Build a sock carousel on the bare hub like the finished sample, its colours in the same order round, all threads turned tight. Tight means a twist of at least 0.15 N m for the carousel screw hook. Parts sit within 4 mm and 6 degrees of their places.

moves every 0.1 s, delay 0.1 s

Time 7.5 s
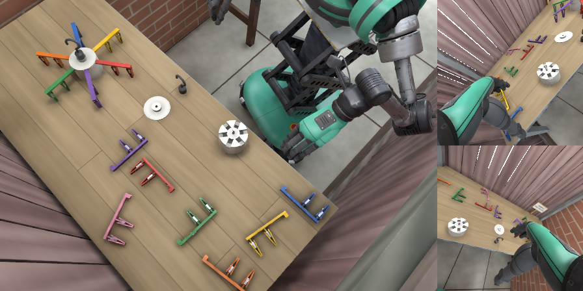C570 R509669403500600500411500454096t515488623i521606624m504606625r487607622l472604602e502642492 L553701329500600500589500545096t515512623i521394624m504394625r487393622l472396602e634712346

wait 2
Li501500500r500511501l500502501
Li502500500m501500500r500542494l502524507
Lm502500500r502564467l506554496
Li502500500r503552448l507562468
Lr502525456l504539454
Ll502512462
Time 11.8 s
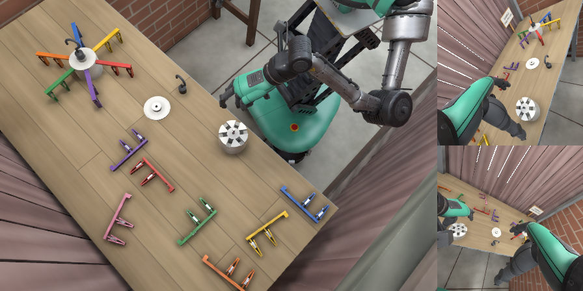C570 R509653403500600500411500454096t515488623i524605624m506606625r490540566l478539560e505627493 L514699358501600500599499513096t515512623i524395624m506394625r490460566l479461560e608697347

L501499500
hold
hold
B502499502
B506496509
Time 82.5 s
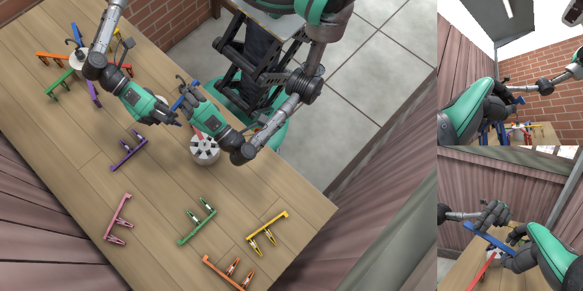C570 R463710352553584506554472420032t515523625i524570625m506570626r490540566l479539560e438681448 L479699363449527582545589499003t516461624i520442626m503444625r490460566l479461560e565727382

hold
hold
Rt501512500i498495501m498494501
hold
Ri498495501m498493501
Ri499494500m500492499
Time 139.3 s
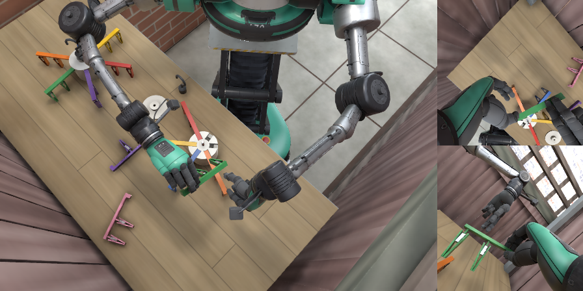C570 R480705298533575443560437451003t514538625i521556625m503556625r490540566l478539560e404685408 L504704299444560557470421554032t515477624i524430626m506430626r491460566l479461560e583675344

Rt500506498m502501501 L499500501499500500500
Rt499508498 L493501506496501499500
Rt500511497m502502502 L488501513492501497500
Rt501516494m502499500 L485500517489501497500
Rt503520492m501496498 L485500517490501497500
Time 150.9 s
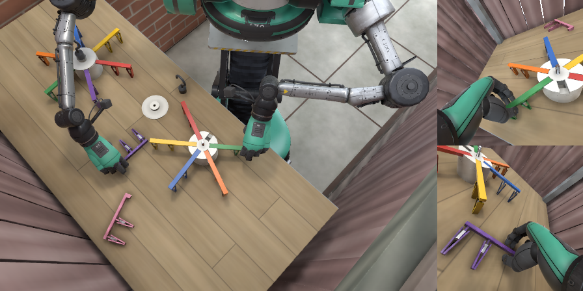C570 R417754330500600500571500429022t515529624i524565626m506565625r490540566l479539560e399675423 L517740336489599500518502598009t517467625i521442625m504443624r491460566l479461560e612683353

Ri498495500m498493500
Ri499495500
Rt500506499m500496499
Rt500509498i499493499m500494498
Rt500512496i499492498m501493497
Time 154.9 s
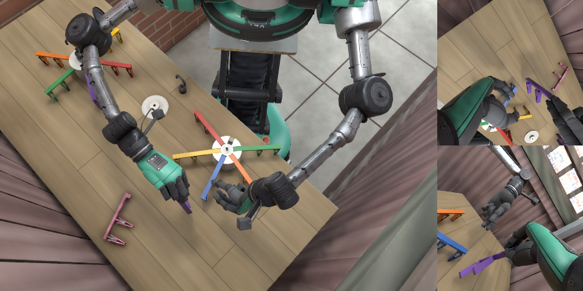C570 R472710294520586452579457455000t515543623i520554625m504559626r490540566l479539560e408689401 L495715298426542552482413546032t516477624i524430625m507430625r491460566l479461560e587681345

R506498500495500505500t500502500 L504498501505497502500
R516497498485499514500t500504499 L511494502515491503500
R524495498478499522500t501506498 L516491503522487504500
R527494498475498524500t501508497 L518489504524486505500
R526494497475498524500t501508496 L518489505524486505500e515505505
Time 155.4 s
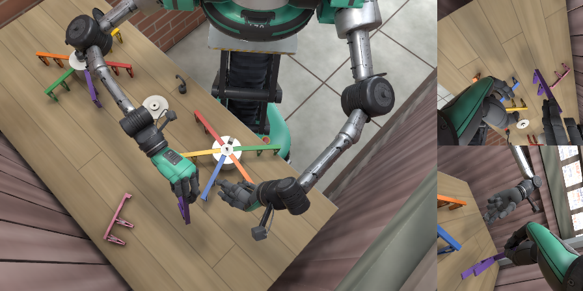C570 R478709292503576435588467465000t515542624i520553625m504558626r490540566l479539560e408689400 L499712299418528549481404523032t516477624i524430625m507430625r491460566l479461560e589682346

R525496496475499524500 L517489505524486505500e516506505
R523495496475499525500 L517489505525486505500e517508507
R523497496475499525500 L517490505525486505500
R518496496479500519500 L509489506522487505500
R510498499489500510500 L495491509518489504500
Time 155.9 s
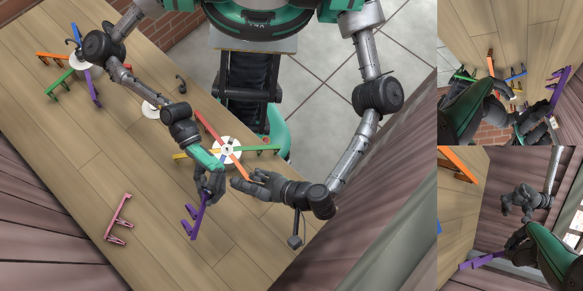C570 R490705289480537409597495477000t516543622i520554625m504558626r490540566l479539560e416699396 L508705301405502532490403476032t516477624i524430625m507430625r491460566l479461560e598686349

L488493508512493503500
L491496505
L496497501502500501500t499503501
L498498500t499505501
Lt498507501
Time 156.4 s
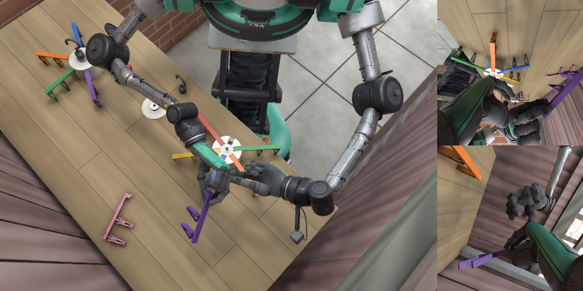C570 R491704289479531407597498477000t516543622i520554625m503558626r490540566l479539560e418701396 L505703303403495524495408460027t516472624i524430625m507430625r491460566l479461560e600689351

R497497502503497499500 L496497498494502501500
R489489505510491496500 L493496494485504503500t499509501
R482483506514487495500e469444501 L491494491479505505500
R480481505514487494500 L492495491478505505500
R480481504513488494500 L493496492480504504500t501498500
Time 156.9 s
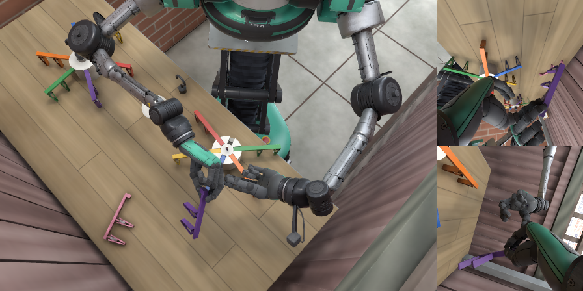C570 R487700291493544410599495490000t516543622i520554625m504558626r490540566l479539560e410689396 L503701300405495530499402480035t514480625i524430625m507430625r491460566l479461560e598689350

R480481504514488493500e491480504 L493497492480504504500
R480479504515487493500e498496501 L493495490479505505500
R480479504516485492500 L492495489478505506500t500498500
R479477504516484492500 L491494489476505506500
R478477505517483492500 L491496490475505506500
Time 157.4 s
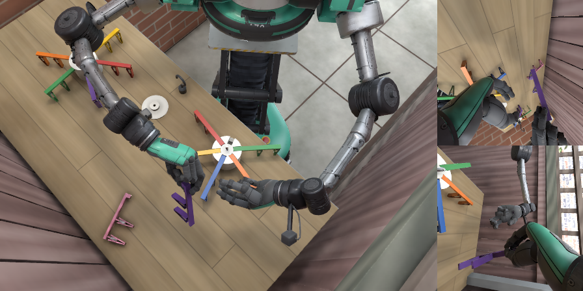C570 R478691294519565426598483510000t516543622i520554625m504558626r490540566l479539560e406679397 L499699296408499539509402518032t515477625i524430625m507430625r491460566l479461560e596688350

R478476505517483492500 L492494490475505506500
R479477504517483492500 L492494490476505506500
R479478504518483492500 L491494489476505506500
R483482503514487493500 L491495489476505506500e496500499
R491490502 L491494490475505506500
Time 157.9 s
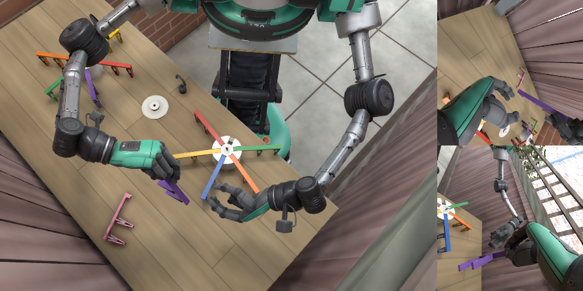C570 R468681297547577457588463530000t516543622i520554625m504558626r490540566l479539560e412677386 L494697290412508547523421557032t515477625i524430625m507430625r491460566l479461560e594689350

R498497501502498499500 L492493490475505506500
L492493491475506506500
R500499501 L492494490476506505500
L491495490476505506500
L491495490476505506500
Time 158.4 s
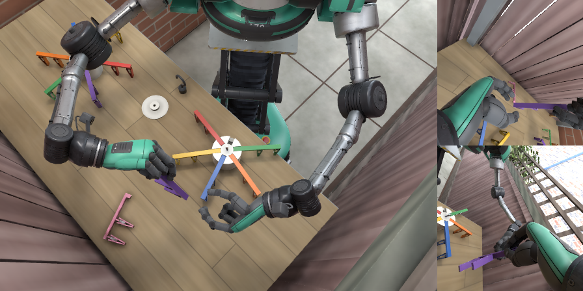C570 R467679298550578462586460531000t516543622i520554625m504558626r490540566l479539560e414676383 L490694285416521550537455581032t515477625i524430625m507430625r491460566l479461560e590690349

L491495491475505506500
L487496495478505506500
L479501502483504505500
L479504506489502503500
L488502504
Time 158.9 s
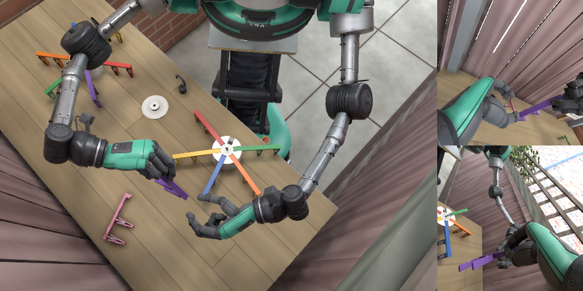C570 R467679298550578462586460531000t516543622i520554625m504558626r490540566l479539560e413676383 L482693283417530547547491588032t515477625i524430625m507430625r491460566l479461560e582693350

L497500501498500500500
hold
hold
hold
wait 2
R501499501
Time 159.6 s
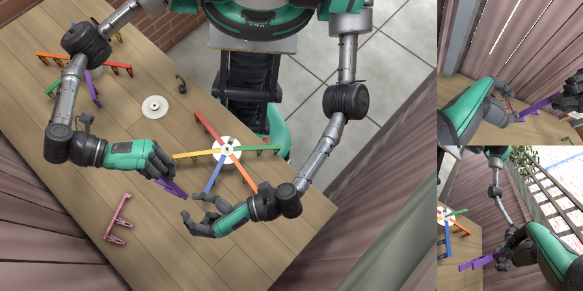C570 R467679298550578462586460531000t516543622i520554625m504558626r490540566l479539560e414676383 L480694283417531546547494588032t515477625i524430625m507430625r491460566l479461560e581694350

hold
hold
hold
L495502512497500500500
L490505523495500500500
L487507523e509511507
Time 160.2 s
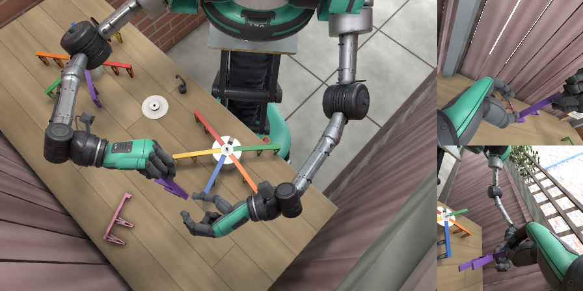C570 R467679298550578462586460531000t516543622i520554625m504558626r490540566l479539560e413676383 L480694285417532546547496588032t515477625i524430625m507430625r491460566l479461560e581695351

L488505515
L491504508
L493503504
hold
hold
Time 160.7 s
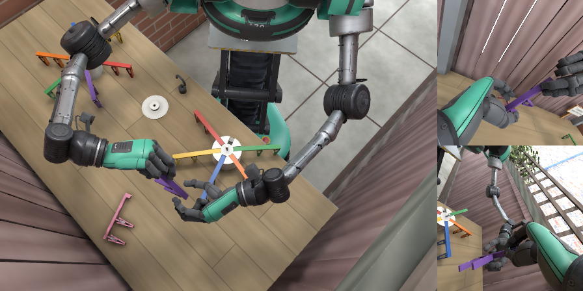C570 R467679298550578462586460531000t516543622i520554625m504558626r490540566l479539560e413676383 L475697292417533545547498588032t515477625i524430625m507430625r491460566l479461560e583698353

L500499500499500500500
hold
hold
L499500501
hold
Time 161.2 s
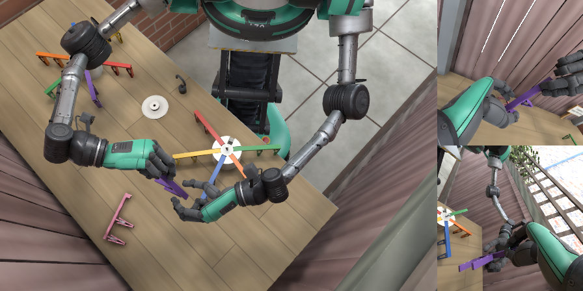C570 R467679298550578462586460531000t516543622i520554625m504558626r490540566l479539560e413676383 L474697292417534545547499588032t515477625i524430625m507430625r491460566l479461560e583698353

hold
L500500500
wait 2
Lt501492500i498505500m497507500
Lt501488500m497506501
Li498505501m498506501
Li499506500m500507500
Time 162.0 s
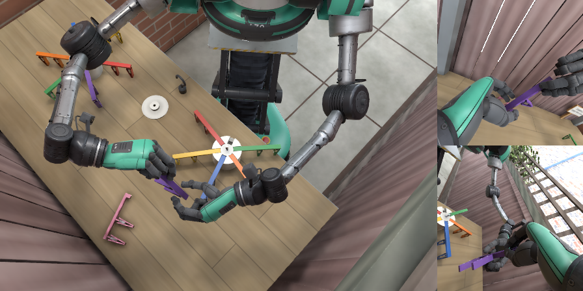C570 R467679298550578462586460531000t516543622i520554625m504558626r490540566l479539560e413676383 L474697292417534545547499588022t516471625i522434625m504435626r491460566l479461560e582698353

Li499506500
Li500506500m500505499
Lt500497500m500506498
Lt500496499i500503500m500507497
Lt500493498i500504499m500508496
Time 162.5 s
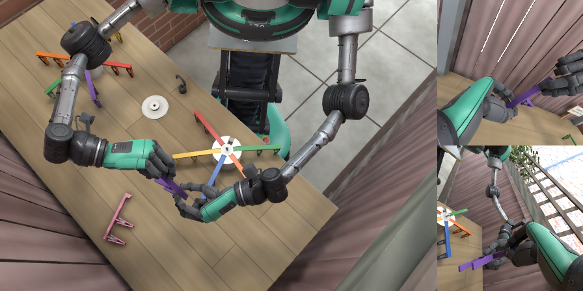C570 R467679298550578462586460531000t516543622i520554625m504558626r490540566l479539560e413676383 L474697292417534545547499588012t516467625i521440626m504440626r491460566l479461560e582698353

Lt500492497i499504498
Lt499490497m501507496
Lt499489496m501506496
Lt499494498i501500500m500499500
Lt500498499i501500500m499500500
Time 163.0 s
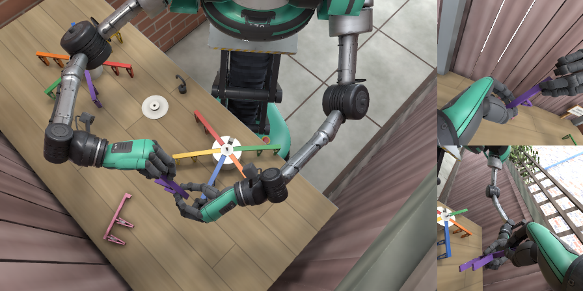C570 R467679298550578462586460531000t516543622i520554625m504558626r490540566l479539560e413676383 L474697292417534545547499588010t515467625i520442625m504442625r491460566l479461560e583698353

Lt500501500
Lt500502501i499500500m500501500
Lt500503500i499499500m500499500
Lt500503500i499497500m500498500
Lt501504500i500496500m500496500
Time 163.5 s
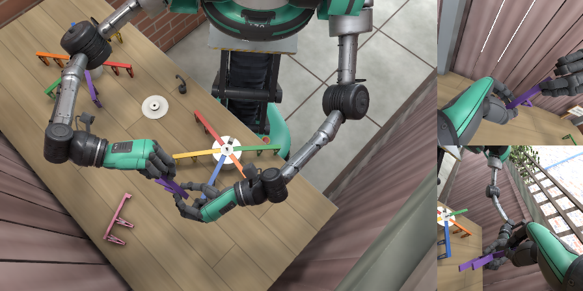C570 R467679298550578462586460531000t516543622i520554625m504558626r490540566l479539560e413676383 L474697292417534545547499588013t515469625i521441625m503441625r491460566l479461560e582698353

Lt500502500i501496500m501497500
Li502498500m502497500
Lt499499500i502499500m502498500
Li502499500m502499500
L501499500
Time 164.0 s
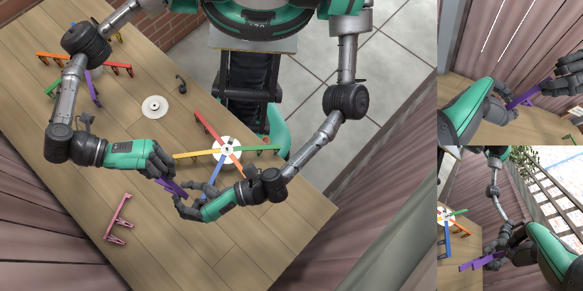C570 R467679298550578462586460531000t516543622i520554625m504558626r490540566l479539560e413676383 L474697292417534545547499588020t515472625i522436625m505436625r491460566l479461560e582698353

L502499500
L502499500
hold
hold
Lt501493500i498505500m498506500
hold
